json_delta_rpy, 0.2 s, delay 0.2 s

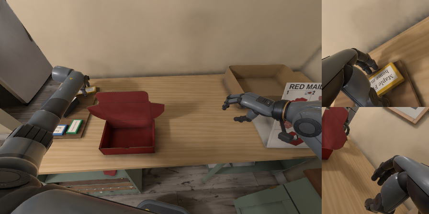R 500 -187 989, 23 30 -93, 58 72 38, 41, tips 17 18 123, 26 76 124, 6 76 124, -13 40 67. L 641 596 832, 1 2 -100, -88 -47 -2, 68, tips 17 -5 123, 27 -88 125, 6 -89 124, -13 -40 67. Base. Head 12 50. Camera 126 16 1409, 63 13 -77, 21 -98 0

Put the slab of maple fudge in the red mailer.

{"left": {"grip": 0.62, "thumb": {"thumb_x": -0.1, "thumb_y": -7.3, "thumb_z": 0.0}, "index": {"index_x": -0.2, "index_y": 6.2, "index_z": 0.0}, "middle": {"middle_x": 0.0, "middle_y": 5.5, "middle_z": 0.0}}}
